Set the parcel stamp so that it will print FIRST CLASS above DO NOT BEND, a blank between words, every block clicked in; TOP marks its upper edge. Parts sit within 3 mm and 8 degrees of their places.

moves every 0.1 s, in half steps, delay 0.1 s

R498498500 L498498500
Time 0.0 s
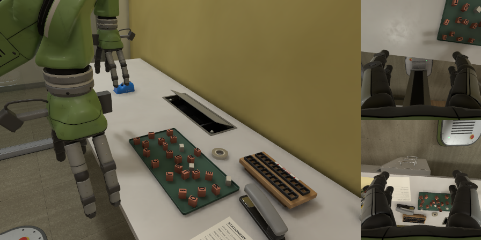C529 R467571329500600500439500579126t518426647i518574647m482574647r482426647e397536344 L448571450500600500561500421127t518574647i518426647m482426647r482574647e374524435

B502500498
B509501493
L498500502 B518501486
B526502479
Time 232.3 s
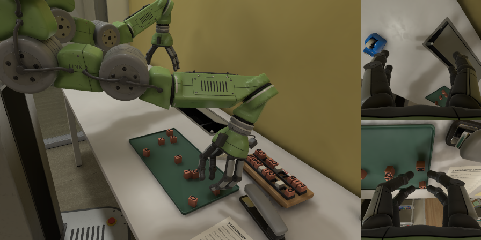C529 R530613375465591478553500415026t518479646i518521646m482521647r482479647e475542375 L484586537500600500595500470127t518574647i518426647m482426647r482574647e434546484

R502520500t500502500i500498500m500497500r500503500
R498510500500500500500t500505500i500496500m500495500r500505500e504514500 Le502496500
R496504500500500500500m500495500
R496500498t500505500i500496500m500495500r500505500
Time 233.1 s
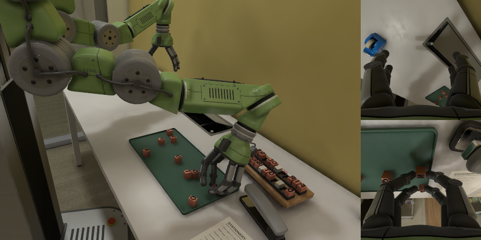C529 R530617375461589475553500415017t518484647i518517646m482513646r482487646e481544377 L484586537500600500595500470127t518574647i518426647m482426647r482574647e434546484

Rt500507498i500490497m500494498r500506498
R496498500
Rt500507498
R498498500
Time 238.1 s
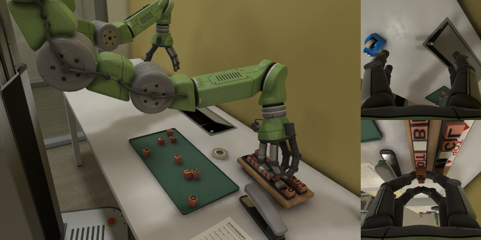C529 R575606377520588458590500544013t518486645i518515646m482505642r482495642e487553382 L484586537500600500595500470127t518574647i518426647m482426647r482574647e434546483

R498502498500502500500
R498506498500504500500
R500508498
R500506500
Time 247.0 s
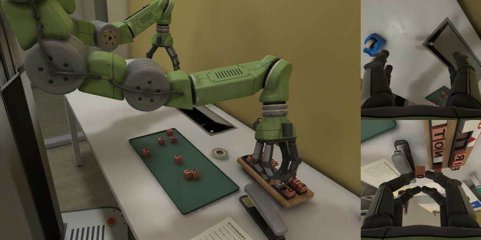C529 R570601369513589455595502531016t518484646i518515646m482508644r482493643e486549379 L485586537500600500595500470127t518574647i518426647m482426647r482574647e434546483

R530500502500484498500
R512502501500490498500
R504504500
hold
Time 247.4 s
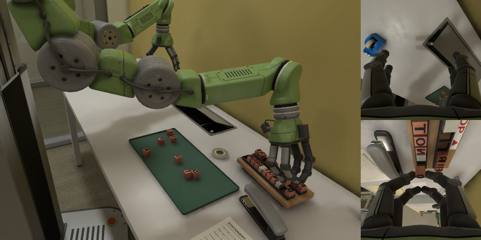C529 R578602370519589458590501543016t518484646i518515646m482508644r482493643e490548380 L484586537500600500595500470127t518574647i518426647m482426647r482574647e434546483

R498500498
hold
hold
R498508500t500509497i500488496m500495498r500505498
R500518500t500519492i500475488m500483491r500518491
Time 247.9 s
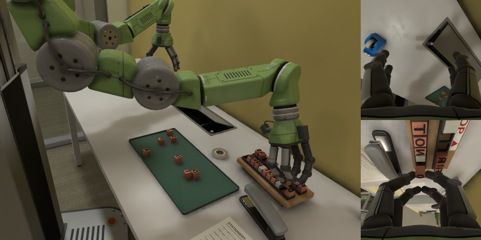C529 R578603369520589458590500544016t518484646i518515646m482508644r482493643e490549379 L484586537500600500595500470127t518574647i518426647m482426647r482574647e434546483

R500522500t500528485i500462477m500471480r500530480
R498520500t501529484i500460475m500470479r500530479
R498514500t501529483i500459474m500469479r500530479
R498510500
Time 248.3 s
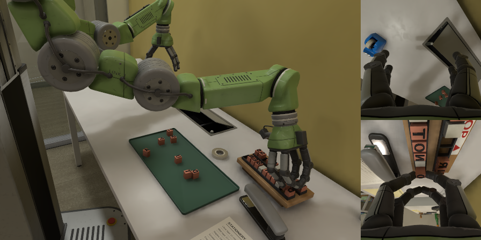C529 R578607370520589458590500544013t518485646i518515646m482506642r482496642e490549380 L484586537500600500595500470127t518574647i518426647m482426647r482574647e434546483

R498508500t500529484
R498508500
hold
hold
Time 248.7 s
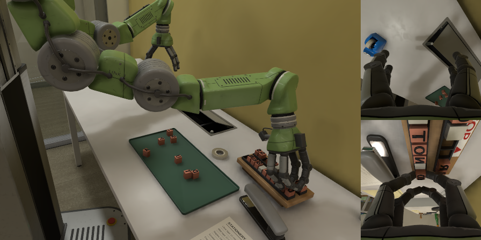C529 R578608370520589458590500544013t519486645i518515646m482506642r482496642e490550380 L484586537500600500595500470127t518574647i518426647m482426647r482574647e434546483

R498500500
R498490498
R498480500
R498480500
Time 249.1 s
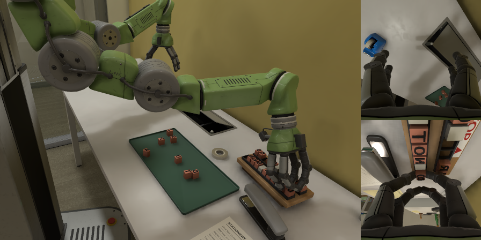C529 R579608370520589458590500544013t519486645i518515646m482506642r482496642e490550380 L485586537500600500595500469127t518574647i518426647m482426647r482574647e434546484

hold
hold
hold
hold
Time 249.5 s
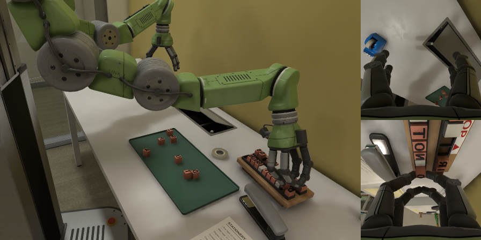C529 R578606370520589459590500544013t519486645i518515646m482506642r482496642e490549380 L484586537500600500595500470127t518574647i518426647m482426647r482574647e434546483

R498500498500502500500
R499502496
R499504496
R498506498
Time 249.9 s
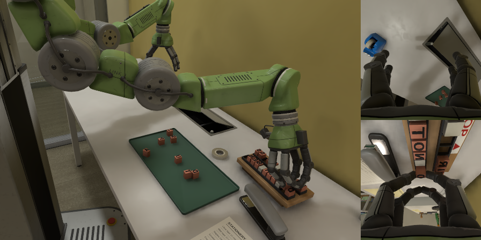C529 R579606369520589458590500543013t519486645i518515646m482506642r482496642e491549380 L484586537500600500595500470127t518574647i518426647m482426647r482574647e434546483

R496508500
R496510500
R498510500
R498506500
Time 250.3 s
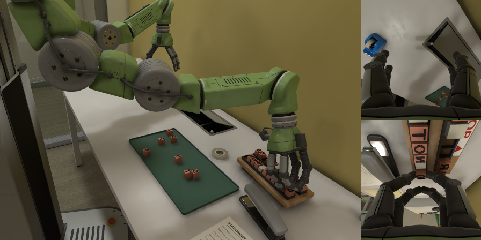C529 R578608369520589458590500543013t519486645i518515646m482506642r482496642e490550379 L484586537500600500595500470127t518574647i518426647m482426647r482574647e434546483

R498504498
hold
Ri501459474
Ri501459474
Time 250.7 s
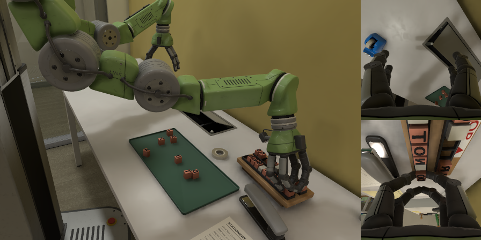C529 R578609369520589458590500543013t519486645i518515646m482506642r482496642e490550379 L484586537500600500595500470127t518574647i518426647m482426647r482574647e434546483

Rt500522489i501467482m500476485r500523485
R498498500t500508497i500488496m500491496r500509496
R498496500t500499500i500500501m500500501r500500501
Rt500499500i500501500m500501500r500499500
R498500498t500499499i500501499m500501499r500499499
R498500498t500498500i500501499m500501499r500498499
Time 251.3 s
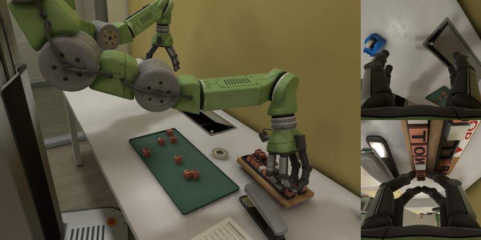C529 R578609369520589458590500543018t519484646i518517647m482508644r482494643e490550380 L484586537500600500595500470127t518574647i518426647m482426647r482574647e434546483

Rt500497500i500503500m500502500r500498500
R498496500i500503500m500502500r500498500
R498494500i500502500m500506501r500494501
R498488500m500508502r500490502
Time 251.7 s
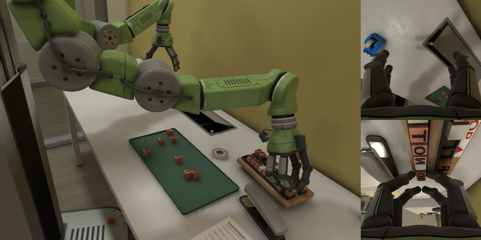C529 R578609369520589458590500543023t519481646i518519646m482509643r482492643e490550379 L484586537500600500595500470127t518574647i518426647m482426647r482574647e434546483

R498482500t500501501i500498501m500504504r500496504
R498480500t500503501i500496501m500501503r500498503
R498480500
Rt500505500i500494500m500495500r500504500
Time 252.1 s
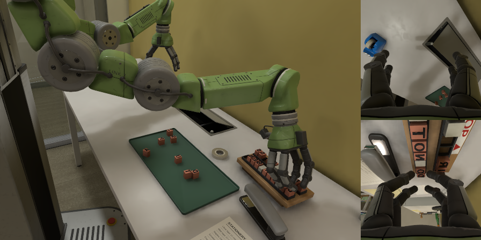C529 R578606370520589458590500543022t519481646i518519647m482516647r482485646e490549379 L484586537500600500595500470127t518574647i518426647m482426647r482574647e434546483

Rt500505500i500494500m500494500r500505500
Rt500505500i500494500
Rt500505500i500494500m500494500r500505500
Rt500505500i500494500m500494500r500505500
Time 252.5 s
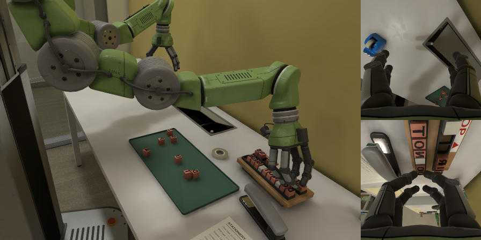C529 R578605370520589458590500543009t519487647i518512647m482510647r482489646e490549380 L484586537500600500595500470127t518574647i518426647m482426647r482574647e434546483

Rt500505500i500494500r500505500
Rt500505500i500495499r500504500
R498500500t500503498i500494497m500493497r500506497
R496504500t500513494i500480490m500479489r500520490
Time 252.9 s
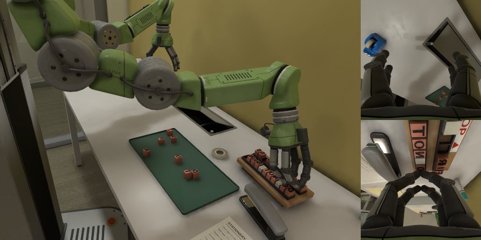C529 R578605370520589458590500543000t519493647i518507647m482507648r482493647e490549380 L484586537500600500595500470127t518574647i518426647m482426647r482574647e434546483

R494510499t500508496i500487494m500487493r500512494
R494518499t500503499i500494498m500493497r500506498
R492524499t500507497i500489495m500488494r500512495
R490532497t500517491i500475485m500473484r500526485
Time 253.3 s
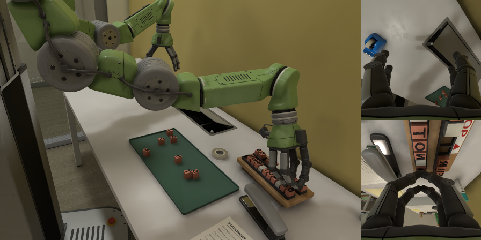C529 R578606370520589458590500543000t519494646i518505646m482506647r482494647e490549380 L484586537500600500595500470127t518574647i518426647m482426647r482574647e434546483

R490532497t500527483i500462472m500461471r500539471
R492528497t500529481i500460469m500458467r500541468
R500506498m500459468
R504484499r500540469
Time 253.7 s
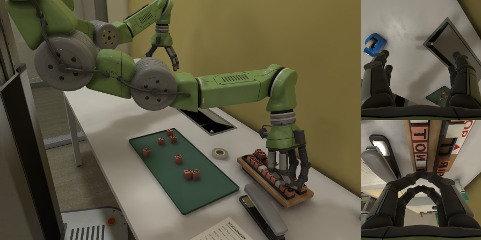C529 R578606370521589459590499543000t518495645i518504645m482505646r482495646e490549379 L484586537500600500595500470127t518574647i518426647m482426647r482574647e434546484

R506480499
R502482500
hold
hold
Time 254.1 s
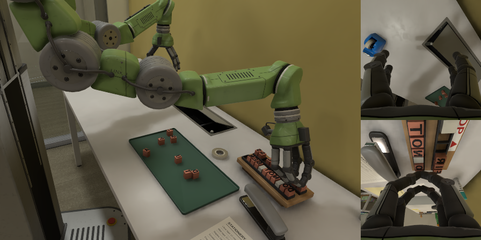C529 R579604370519589458590500543000t518495645i518504645m482504646r482495646e491548380 L485586537500600500595500469127t518574647i518426647m482426647r482574647e434546483

R490500503500498500500t500527483i500461471m500460469r500539470
R479500509500492500500t500518488i500472481m500471479r500529480
R457500519500482500500t500499497i500496495m500495494r500505494
R434498528500474500500t500485501i500515501m500515500r500485500
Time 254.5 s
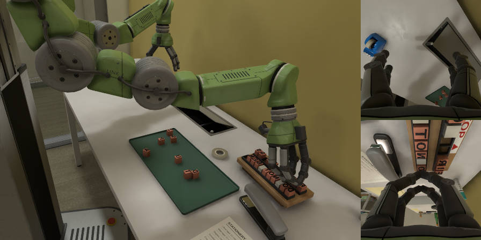C529 R577604371521589459589500545000t518495645i518504646m482505646r482495646e488549380 L484586537500600500595500470127t518574647i518426647m482426647r482574647e434546483

R410498539500464500500t500484502i500518502m500517501r500483501
R395498549500454500500
R384500554500444500500t500495501i500508501
R382502556500438500500
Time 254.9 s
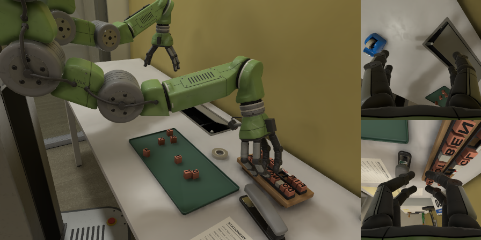C529 R560603379531589466575500567024t518479647i518519646m482519646r482481646e467558378 L484586537500600500595500470127t518574647i518426647m482426647r482574647e434546483

R382502558500434502500m500501500r500499500
R380502558500430502500t500501500m500499500r500501500
R380500558500426502500m500499500r500501500
R378502559500422502500i500499500
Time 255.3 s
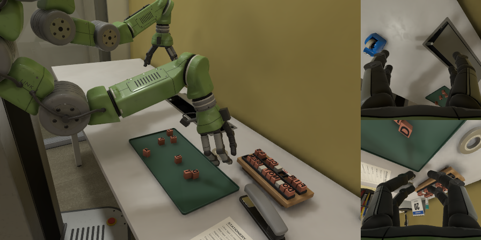C529 R535603392544588483536500593027t518478647i518522647m482522647r482478646e440563369 L484586537500600500595500470127t518574647i518426647m482426647r482574647e434546484

R378506559500418500500
R378512559502414500500
R378520559502410502500
R382524558502410502500
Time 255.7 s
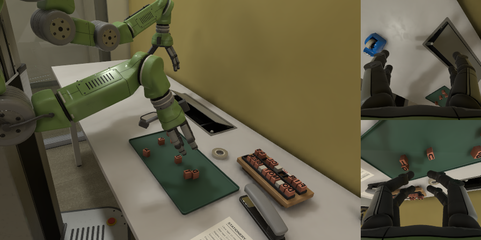C529 R510604405546588510478501598026t518479647i518521647m482521647r482479646e418561355 L484586537500600500595500470127t518574647i518426647m482426647r482574647e434546484

R399526548500420502500
R419526538500434500500
R442522527502454502500
R464514518502472502500
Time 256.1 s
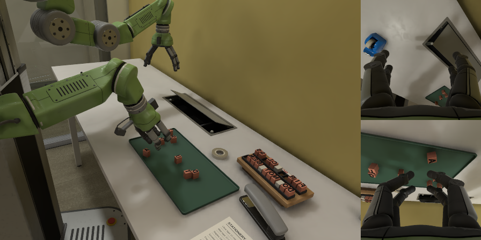C529 R488609415533589532429501570026t518479647i518521647m482521647r482479646e410558344 L484586537500600500595500470127t518574647i518426647m482426647r482574647e434546484

R483508508502486500500
hold
hold
hold
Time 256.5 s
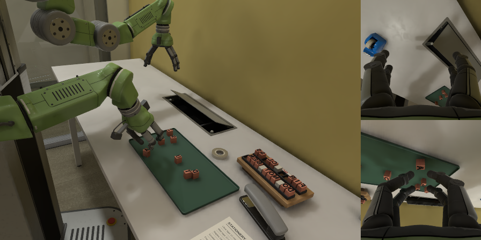C529 R483611418528588537420500560026t518479647i518521647m482521647r482479646e409557342 L484586537500600500595500470127t518574647i518426647m482426647r482574647e434546484

hold
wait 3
R500514500500498502500
R500528500500496502500
R500528500
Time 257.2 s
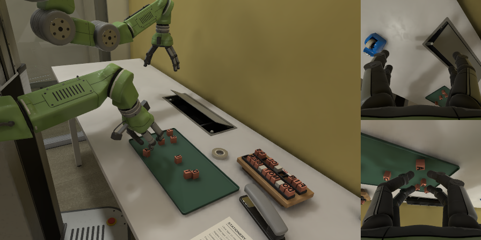C529 R483612418527589537420500559026t518479647i518521647m482521647r482479646e409558343 L484586537500600500595500470127t518574647i518426647m482426647r482574647e434546484

R500522498t500503500i500497500m500497500r500502500
R500512498t500505500i500495500m500495500r500504500
R500504500t500505500i500495500m500495500r500504500
Rt500504500i500496500m500495500r500504500
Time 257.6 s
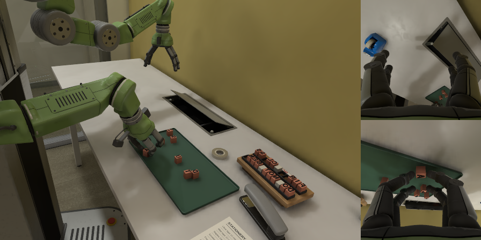C529 R484617418526589537419499559021t518482647i518518647m482519647r482481646e409559344 L484586537500600500595500470127t518574647i518426647m482426647r482574647e434546484

Rt500502499i500497499m500498499r500501499
Rt500505498i500492497m500494497r500506498
Rt500507497i500489496m500492497r500508497
Ri500490496
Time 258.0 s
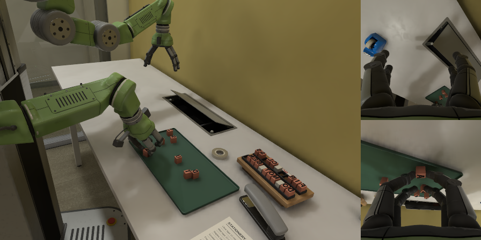C529 R484617418527589537419500559016t518484647i518516646m482512645r482486645e409559344 L484586537500600500595500470127t518574647i518426647m482426647r482574647e434546484

R498492498t500508497m500495498r500505498
R498484498
R500472500i500490497m500499500r500501500e502508500 Le500498500
R502462500
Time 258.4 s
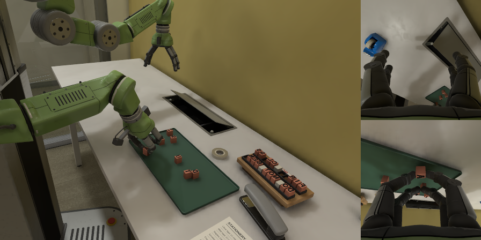C529 R483615418527589537419500559016t518484646i518516646m482507643r482492643e409559343 L484586537500600500595500470127t518574647i518426647m482426647r482574647e434546484

R510450497500506500500
R523444495498516500500
R547450492498530500500
R572464489500546500500
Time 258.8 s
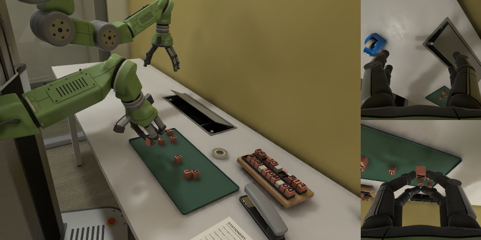C529 R487605417530589535424500565016t518485646i518516646m482507644r482492643e410559345 L484586537500600500595500470127t518574647i518426647m482426647r482574647e434546484

R599480482500562500500
R620490479500576500500
R630496476500584498500
R634498476500588498500
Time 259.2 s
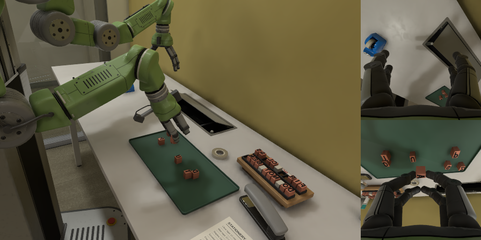C529 R510601413542589518462499593016t518485646i518516647m482507644r482492643e421562356 L484586537500600500595500470127t518574647i518426647m482426647r482574647e434546484

R634498476498588498500
R634498474498588498500
R634498474498588498500
R632500476500588498500
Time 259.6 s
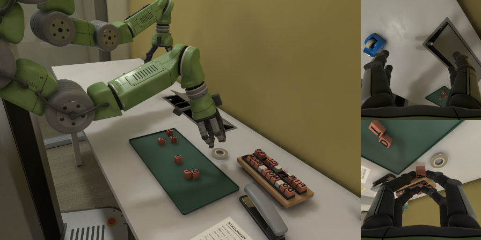C529 R539601408544589488525500597016t518485646i518516647m482507644r482492643e444562373 L484586537500600500595500470127t518574647i518426647m482426647r482574647e434546484

R630502478500586498500
R622504479500582498500
R601504482500568498500
R580502486500554498500
